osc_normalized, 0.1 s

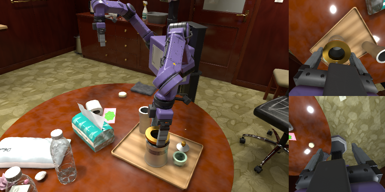R 479 -102 272, 0 0 -100, 0 -100 0, 94. L 395 655 143, 7 -1 -100, -17 -99 0, 88. Base. Camera 629 1133 614, -30 -80 -51, -95 32 4

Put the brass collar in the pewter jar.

[0.000, 0.000, 0.000, 0.000, 0.000, 0.000, -1.00, -0.005, 0.000, -0.017, 0.000, 0.000, 0.000, -0.66, 0.000, 0.000, 0.000]
